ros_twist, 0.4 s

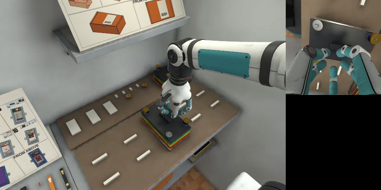R 458 -36 142, -1 0 -100, 74 -67 -1, 33, tips 0 -25 147, 23 -7 146, 14 20 147, -14 20 146, -23 -7 146. Base. Camera 186 309 648, 57 -42 -70, -60 -80 -1

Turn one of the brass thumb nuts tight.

twist: {linear: {x: 0.081, y: 0.050, z: 0.002}, angular: {x: 0.02, y: -0.03, z: 1.53}}
gripper: {position: 0.032}
thumb: {thumb_x: 0.000, thumb_y: 0.000, thumb_z: 0.000}
index: {index_x: 0.000, index_y: 0.000, index_z: 0.000}
middle: {middle_x: 0.000, middle_y: 0.000, middle_z: 0.000}
ring: {ring_x: 0.000, ring_y: 0.000, ring_z: 0.000}
little: {little_x: 0.000, little_y: 0.000, little_z: 0.000}
cmd_vel: {linear: {x: 0.000, y: 0.000}, angular: {z: 0.000}}
